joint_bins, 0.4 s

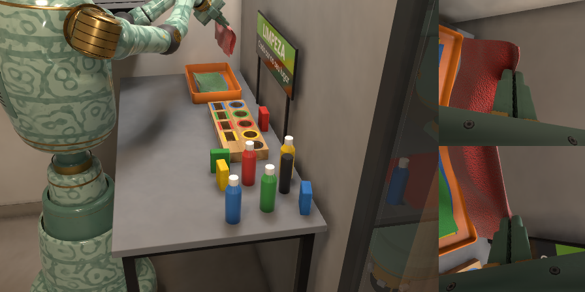R joints 71 -24 -33 50 141 94 120, 678 83 298, 73 -2 -68, 65 -29 70, 2. L joints 65 6 -17 65 28 -89 -65, 752 232 295, 75 12 -65, 65 -29 70, 2. Torso joints 347. Base. Camera -295 -1253 763, 49 70 -52, 82 -58 0

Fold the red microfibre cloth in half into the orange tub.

129 127 129 125 128 126 129 2 128 128 128 127 128 129 127 2 128 130 131 129
